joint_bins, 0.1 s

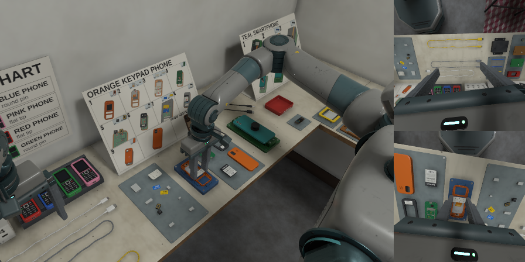R joints 92 25 -101 113 -92 80 -84, 517 -62 838, 0 0 -100, 13 99 0, 39. L joints 109 62 -96 99 101 -100 37, 576 429 1027, 0 0 -100, 0 100 0, 128. Torso joints 636. Base. Camera 134 476 1616, 44 -59 -67, -78 -63 4

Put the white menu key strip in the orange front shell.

128 128 128 128 128 128 128 73 128 128 128 128 128 128 128 255 128 128 128 128
